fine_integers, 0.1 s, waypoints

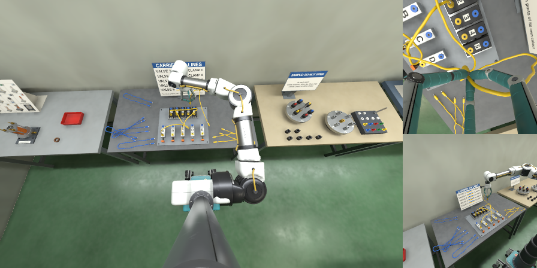R 637 56 286, 2 -12 -99, 61 -79 11, 2, tips 0 -11 199, 5 3 199, -5 3 199. Base. Head -2 69. Camera 34 -7 1144, 36 -1 -93, -4 -100 0
63728,5620,28595,28631,9716,-257,200,0,-1057,19875,494,315,19944,-472,333,19914,0,0,0,-370,12000

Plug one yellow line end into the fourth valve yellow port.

65768,8959,26253,27188,9833,540,1938,0,727,19185,-1806,-1081,18754,1695,-1051,18738,2,8,2,-370,12000
